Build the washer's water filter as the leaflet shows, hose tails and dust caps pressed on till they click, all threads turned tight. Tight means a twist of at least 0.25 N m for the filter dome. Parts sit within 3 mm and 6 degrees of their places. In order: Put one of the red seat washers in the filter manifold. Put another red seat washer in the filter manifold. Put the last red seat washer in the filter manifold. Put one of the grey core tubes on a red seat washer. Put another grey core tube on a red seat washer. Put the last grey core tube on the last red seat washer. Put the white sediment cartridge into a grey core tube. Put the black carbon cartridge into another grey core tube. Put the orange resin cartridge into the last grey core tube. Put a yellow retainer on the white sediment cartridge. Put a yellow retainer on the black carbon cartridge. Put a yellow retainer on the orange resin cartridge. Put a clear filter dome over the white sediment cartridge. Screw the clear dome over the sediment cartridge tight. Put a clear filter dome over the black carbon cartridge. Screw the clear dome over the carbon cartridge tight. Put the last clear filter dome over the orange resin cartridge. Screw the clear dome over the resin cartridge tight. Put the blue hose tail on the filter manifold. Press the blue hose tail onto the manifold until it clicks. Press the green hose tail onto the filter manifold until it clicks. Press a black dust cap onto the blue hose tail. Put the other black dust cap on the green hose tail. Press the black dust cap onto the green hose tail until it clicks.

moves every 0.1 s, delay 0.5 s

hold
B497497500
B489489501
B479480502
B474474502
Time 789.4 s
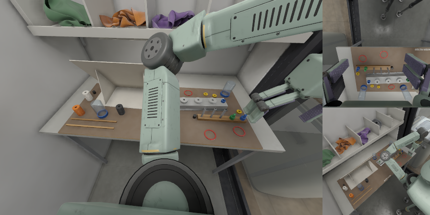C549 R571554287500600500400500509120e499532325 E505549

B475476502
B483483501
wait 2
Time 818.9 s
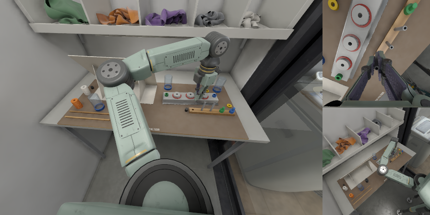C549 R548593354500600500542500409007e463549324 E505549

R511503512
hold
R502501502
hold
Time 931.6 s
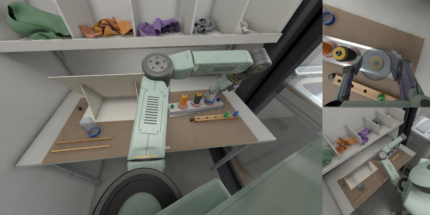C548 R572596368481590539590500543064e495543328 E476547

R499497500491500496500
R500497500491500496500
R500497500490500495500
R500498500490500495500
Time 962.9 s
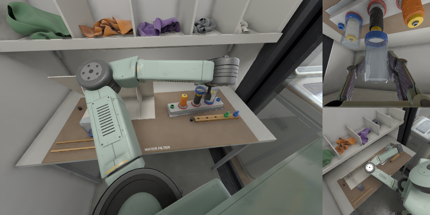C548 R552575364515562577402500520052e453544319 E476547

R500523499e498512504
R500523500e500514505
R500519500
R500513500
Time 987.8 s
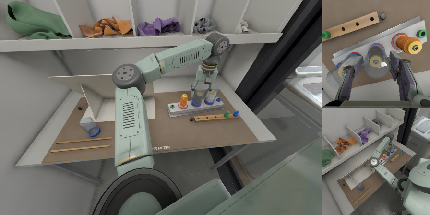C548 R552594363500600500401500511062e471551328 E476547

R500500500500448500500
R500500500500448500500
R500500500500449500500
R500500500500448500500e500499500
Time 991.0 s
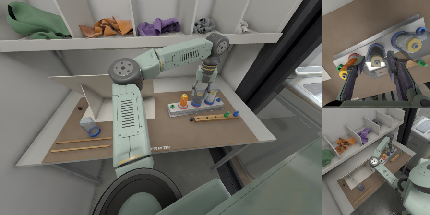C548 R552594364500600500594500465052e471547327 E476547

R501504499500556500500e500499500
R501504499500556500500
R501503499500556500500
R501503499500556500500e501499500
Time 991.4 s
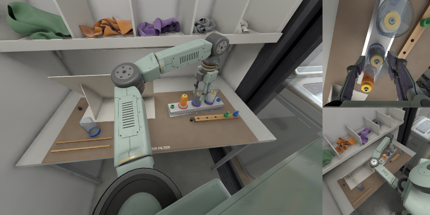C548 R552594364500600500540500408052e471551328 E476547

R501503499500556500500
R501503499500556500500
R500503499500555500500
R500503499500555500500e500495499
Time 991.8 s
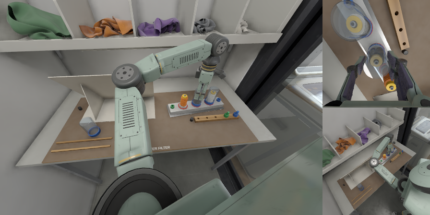C548 R552594364500600500461500408052e471552328 E476547

R500503499500555500500
R500503500500554500500e499501500
R500503500500542500500
R500503500500529500500
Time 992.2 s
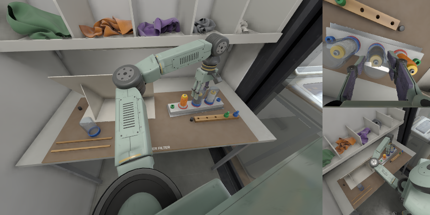C548 R552594364500600500406500466052e471553329 E476547

R500503500500523500500
R500502500500520500500
R500502500500513500500
hold
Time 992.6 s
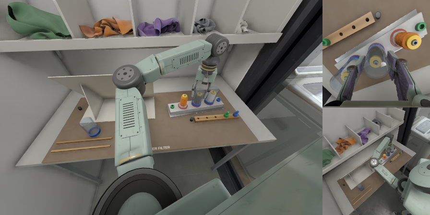C548 R552595364500600500410500543052e471553329 E476547

hold
R500502500500503500512
hold
hold
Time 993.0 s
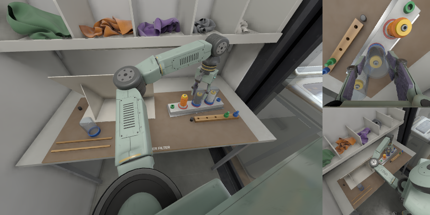C548 R552595364500600500430500571052e471554329 E476547

hold
hold
R500500500500501500500
hold
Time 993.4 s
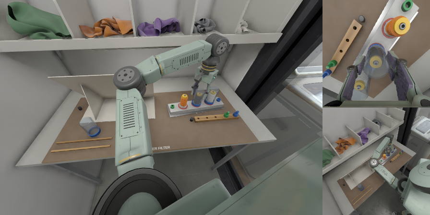C548 R552595364500600500432500573052e471554329 E476547

hold
R500491500
R500481500
R500471499
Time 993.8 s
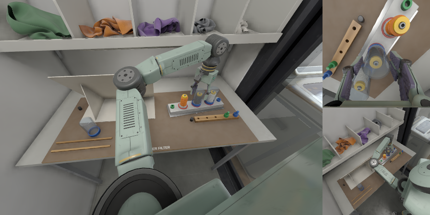C548 R552595364500600500433500575065e471555329 E476547

R496467497500499500500
R483472487501494500500
R470479477502489499504
R460489471501486499500
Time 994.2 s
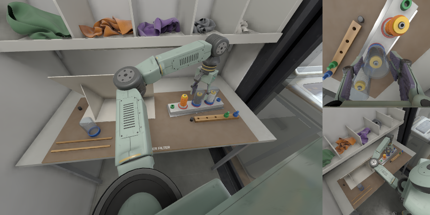C548 R552594364500600500434500575065e471554329 E476547

R456496469501484499500
R454500469500483500500
R454500470500482500500
R455501474499481500500
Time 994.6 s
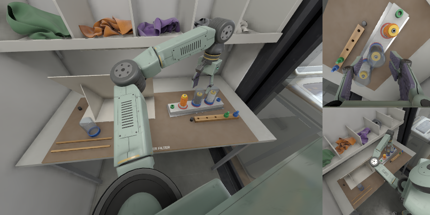C548 R549581361500600501431500572064e470547326 E476547

R455502477498480500500
R457503480497481501500
R457503482497481501500e466491462
R455503483498481500500e466485453
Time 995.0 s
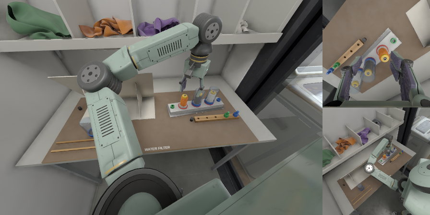C548 R531578349501600504417499555068e450546318 E476547

R453503483499481500500e467492452
R453503485499481500500
R454504487499482500500
R453504488499481501500
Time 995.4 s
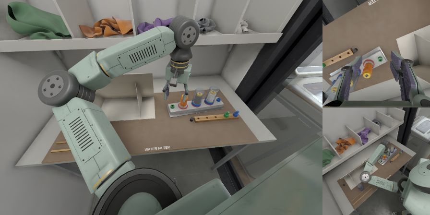C548 R512579339500600503405500530068e432546305 E476547

R452504489500481501500e480504456
R452504492500481500500e486492450
R453505493499482500500e490492453
R452505494499482500500e492500460
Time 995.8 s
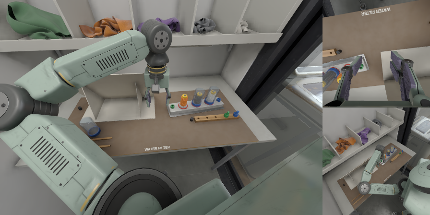C548 R493580332500600501400500502068e418543286 E476547

R452506494499481500500
R452505494500481500500
R452505493500481501500
R452505493500481501500
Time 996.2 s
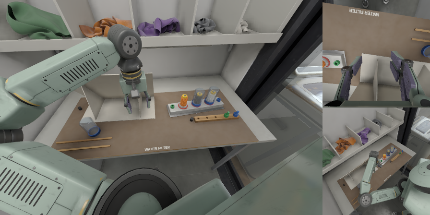C548 R472582327500600501403500474068e409545266 E476547

R452505494500481501500
R453505494500482500500e503494473
R452505494500482500500e507484473
R456504494500483501500e506489480
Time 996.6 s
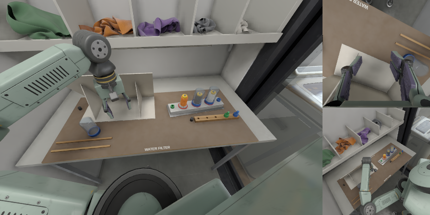C548 R451584324501600500414501448068e406547250 E476547

R462504495500485501500e502498488
R473504497500490501500e501500493
R483502498500494501500e500501496
R492501499500497501500e500501499
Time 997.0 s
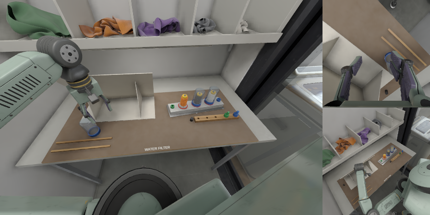C548 R431586322501600500432501426068e405548238 E476547

R498500500500499500500
hold
hold
hold
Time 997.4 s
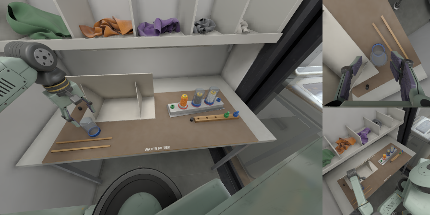C548 R414588320501600500449500414068e407546231 E476547

R501509500
R500519501
R500526501
R500527500
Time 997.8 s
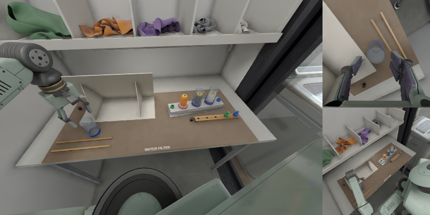C548 R412588319500600500452500412068e407546231 E476547

R500523499
R500517500500500500479
R500509500
hold
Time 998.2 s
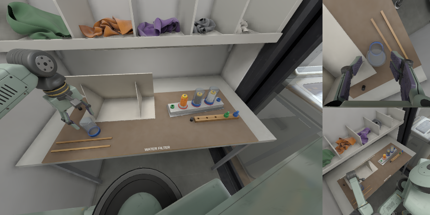C548 R412593320500600500452500412068e406548231 E476547

hold
R500500500
hold
hold
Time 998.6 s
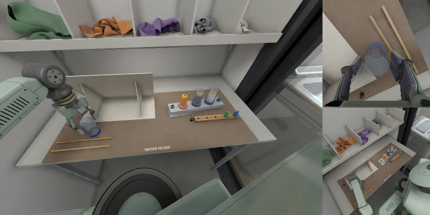C548 R412602319500600500452500412066e405553230 E476547

R500500500500500500494
hold
hold
R501492500500499500500
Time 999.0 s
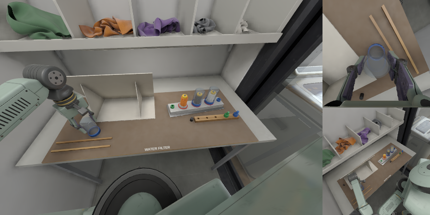C548 R412603319500600500452500412053e405553230 E476547

R506484501500498500500
R520479503500493500500
R535479505500487500500
R544483507500484501500
R548486507500482500500e508475514
R549488506500482499500e505484518
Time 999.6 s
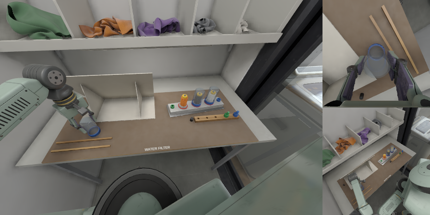C548 R413602319500600500452500412052e405552230 E476547

R548488505500482499500e501494522
R549488506500482499500e500498527
R549487506500482499500e502495530
R549487507500482499500e504494533
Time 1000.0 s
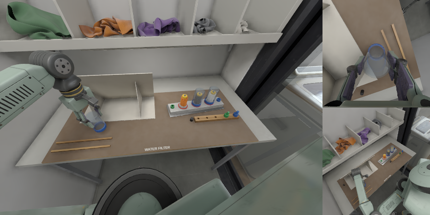C548 R425593321499600500467500405052e407545234 E476547

R549488507500482499500e506495536
R550488507500482500500e507498540
R549488507500482500500e511492539
R550487508500482499500e514491541
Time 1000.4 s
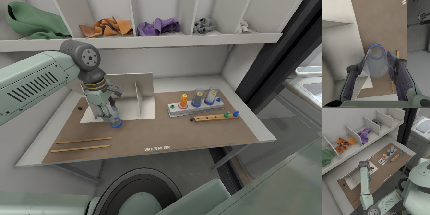C548 R447588324500600500494500400052e408540243 E476547

R549487509501482499500e516495543
R548489512501482499500e520497545
R549491515500482499500e524497547
R547492519500482499500e528500548
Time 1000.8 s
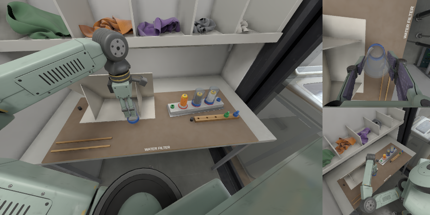C548 R468582327499600500520500402052e411537258 E476547

R545493523501482500500e531502547
R543492527501483500500e533505545
R541490529501483499500e536498538
R539487531501484499500e538492530
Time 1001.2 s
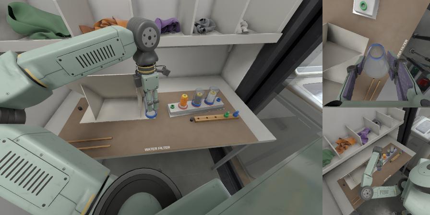C548 R489577331500600500546500411052e418534277 E476547

R537486532501484499500e539498531
R533493530501486500500e536503527
R528501527500488500500
R520505519500491500500
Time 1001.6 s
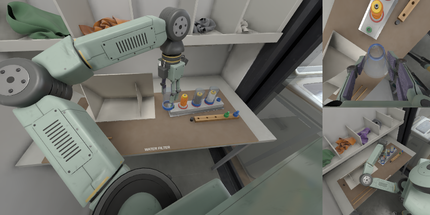C548 R509574340500600500568500426052e432534298 E476547

R511506511501494500500
R504505505501497500500
hold
R500500501
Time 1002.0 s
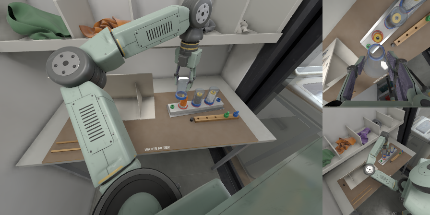C548 R525569353500600500583500444052e449533311 E476547

hold
hold
hold
hold
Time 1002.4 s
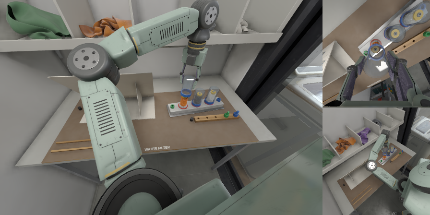C548 R532571359500600500588500452052e456533315 E476547

R500508500
R500517500
R499525500
R499528500
R500529500
R500529500
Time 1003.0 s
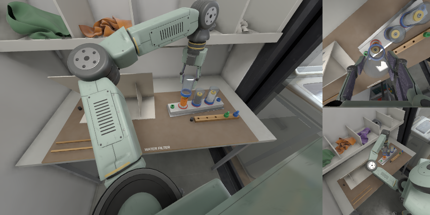C548 R532572359500600500588500452052e456533315 E476547

R501524500
R500517500
R500509500
hold
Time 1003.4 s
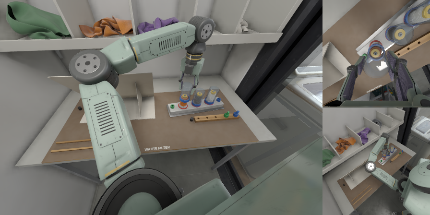C548 R531583359500600500588500452052e454537316 E476547

hold
R500503500499507500500
R500503500499517500500
R500503500499532500500
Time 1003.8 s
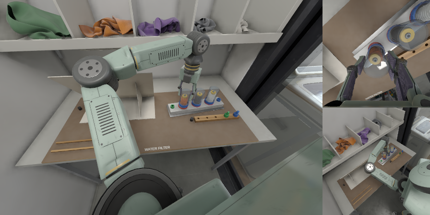C548 R532592359500600500588500452052e452542317 E476547

R501502499500545499500
R501502499500551499500
R501502499499552500500
R502502499499554500500
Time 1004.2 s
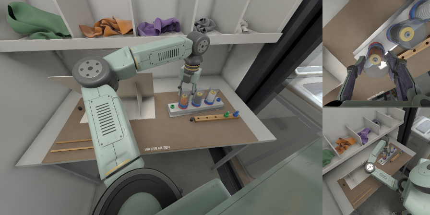C547 R531592359499600500584501446053e452542318 E476547

R502502499499554500500
R501502499499552500500e501501501
R501502499499552500500
R501502498499553500500e500503501
